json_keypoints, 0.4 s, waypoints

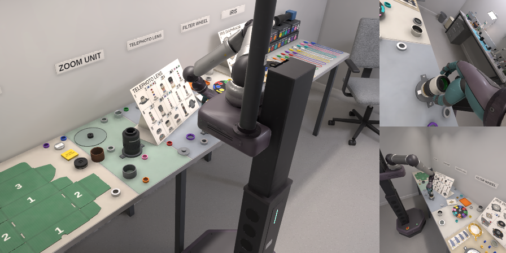R 397 -242 117, 0 0 -100, -69 -72 0, 63, tips 15 8 124, 24 85 126, 6 86 126, -10 40 66, -21 39 59. Base. Camera -536 944 1056, 55 -61 -57, -72 -69 3
{"arm": {"points": [397.2, -241.6, 237.1, 425.7, -211.7, 117.1, 368.6, -271.4, 117.1], "thumb": [15.0, 8.0, 124.2], "index": [23.9, 85.2, 125.8], "middle": [6.0, 85.9, 125.5], "ring": [-9.6, 39.9, 66.0], "little": [-20.9, 39.2, 59.4]}, "base": [0.0, 0.0, 0.000]}

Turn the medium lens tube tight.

{"arm": {"points": [397.8, -240.9, 237.6, 387.2, -200.5, 117.7, 407.7, -280.7, 117.4], "thumb": [14.8, 8.3, 124.2], "index": [23.9, 85.7, 125.3], "middle": [6.0, 86.6, 125.2], "ring": [-9.6, 40.0, 66.1], "little": [-20.6, 39.3, 59.4]}, "base": [-0.1, 0.1, 0.000]}
